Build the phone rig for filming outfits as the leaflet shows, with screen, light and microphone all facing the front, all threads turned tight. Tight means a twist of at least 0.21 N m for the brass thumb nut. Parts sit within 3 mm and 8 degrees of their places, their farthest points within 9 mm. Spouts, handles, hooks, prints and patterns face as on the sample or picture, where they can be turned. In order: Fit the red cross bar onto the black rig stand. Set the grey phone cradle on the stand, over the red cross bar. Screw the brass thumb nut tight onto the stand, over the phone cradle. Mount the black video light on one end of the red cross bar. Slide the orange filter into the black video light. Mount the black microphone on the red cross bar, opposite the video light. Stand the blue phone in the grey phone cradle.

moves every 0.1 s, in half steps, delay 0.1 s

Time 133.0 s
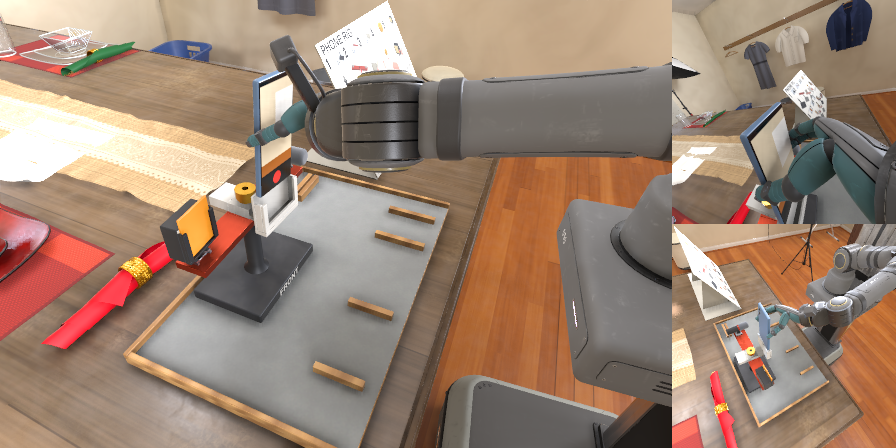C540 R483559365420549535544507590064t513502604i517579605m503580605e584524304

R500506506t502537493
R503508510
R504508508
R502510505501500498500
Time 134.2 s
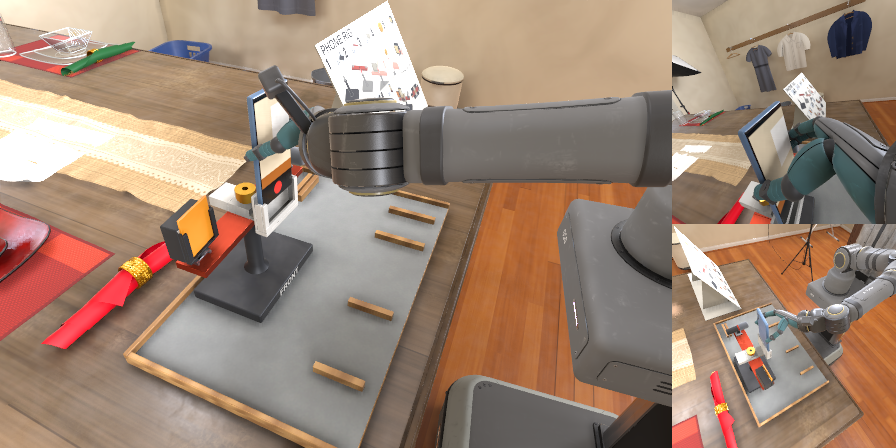C540 R482564364424553537544501590064t515502604i518579605m504579605e582527303

R499522502501500498500
R499520504t497538493
R499520504
R499520504
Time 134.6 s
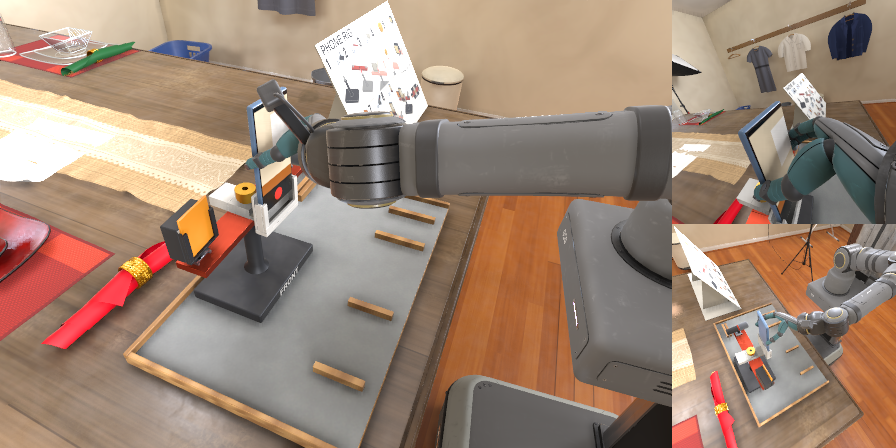C540 R482566364424553537544500590064t514502604i518579605m504579605e581528303

R499520504
R499520504501500498500
R499520504
R501520504
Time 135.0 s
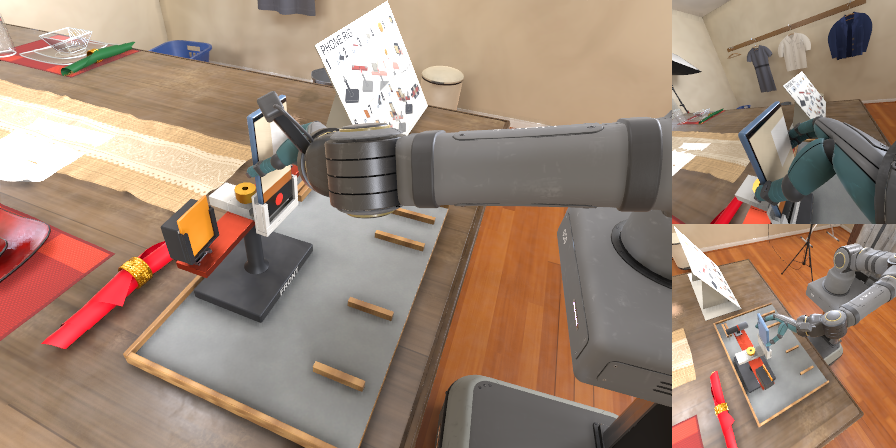C540 R482569364424553537544500590064t513502604i518579605m504580605e581530302

R501520504
R501520504
R499518504
R499514504
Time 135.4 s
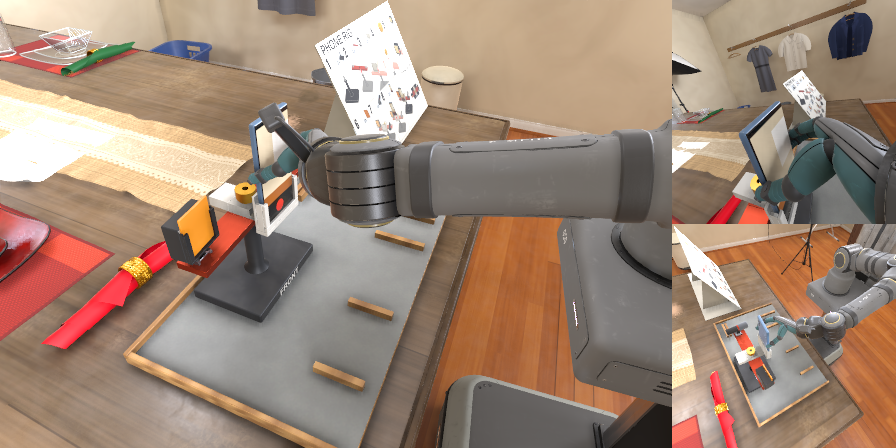C540 R482571364424553537544500590064t513502604i518579605m504580605e581531302

R499508504
R499502504
R499498504
hold
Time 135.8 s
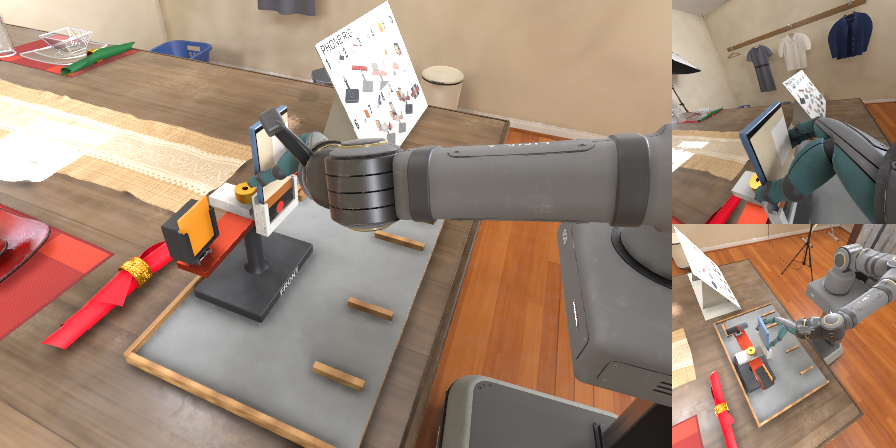C540 R482571364424553537544500590064t513502604i518579605m503580605e581531302

hold
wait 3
R499500502500504500500
R499500502500506500500
R499500502503508499500
